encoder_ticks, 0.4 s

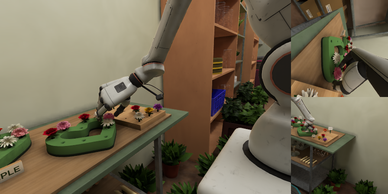R joints 13 21 123 -73 -47 3, 659 12 80, 65 -10 -75, 16 99 1, 35, tips 21 28 176, 21 106 178, 9 63 102, -14 57 88, -31 57 81. Torso joints 516. Base. Camera 92 404 318, 64 -73 -24, -76 -65 -6
2195,2291,3449,1216,1518,2080,35,21,28,176,21,106,178,9,63,102,-14,57,88,-31,57,81,516,0,0,2048

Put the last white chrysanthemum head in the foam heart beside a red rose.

2244,2188,3474,1075,1500,2253,35,20,28,176,21,106,178,9,62,105,-14,57,93,-30,56,84,516,0,0,2048
